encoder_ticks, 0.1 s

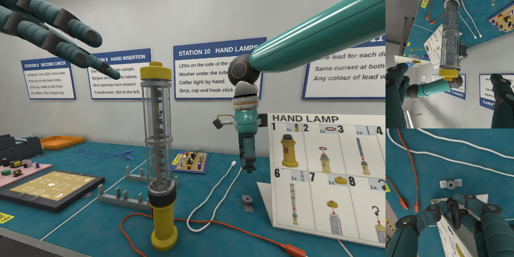R joints 103 44 -97 78 102 -78 70, 534 -151 115, -4 -12 -99, 95 -30 0, 0, tips 0 -10 144, 12 12 147, -12 1 143. L joints 103 97 -87 126 -35 30 43, 416 129 335, 28 -82 -50, 95 32 -1, 126, tips 0 76 145, 12 -74 147, -12 -74 147. Torso joints 476. Base. Camera 201 -1 283, 98 -1 -20, -1 -100 0
3216,2544,946,2931,3205,1156,2842,0,0,-10,144,12,12,147,-12,1,143,3217,3151,1059,3487,1655,2389,2533,126,0,76,145,12,-74,147,-12,-74,147,476,0,0,2048

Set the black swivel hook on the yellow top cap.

3253,2538,960,2946,3227,1121,2971,0,0,8,134,12,-13,134,-12,-2,142,3217,3151,1058,3487,1655,2389,2532,126,0,76,145,12,-74,146,-12,-74,146,476,0,0,2048
